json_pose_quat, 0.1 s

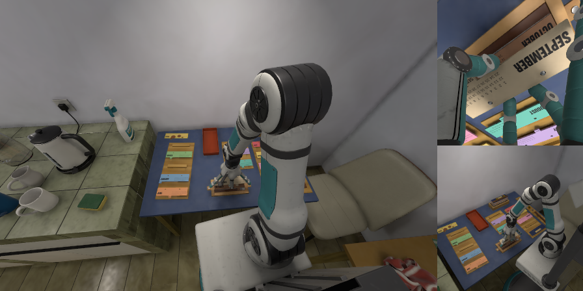R 385 13 79, 0 0 -100, 99 -17 0, 49, tips 0 -33 147, 102 -33 138, 19 25 147, -19 26 147, -101 -33 139. Base. Camera 16 168 844, 62 -16 -77, -24 -97 0
{"arm": {"position": [0.385, 0.013, 0.079], "rotation": [0.001, -0.765, -0.644, -0.001], "gripper": 0.049, "thumb": [0.000, -0.033, 0.147], "index": [0.102, -0.033, 0.138], "middle": [0.019, 0.025, 0.147], "ring": [-0.019, 0.026, 0.147], "little": [-0.101, -0.033, 0.139]}, "base": [0.000, 0.000, 0.000]}

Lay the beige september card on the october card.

{"arm": {"position": [0.384, 0.013, 0.072], "gripper": 0.034, "thumb": [0.000, -0.027, 0.144], "index": [0.104, -0.034, 0.138], "middle": [0.018, 0.020, 0.145], "ring": [-0.019, 0.022, 0.146]}}
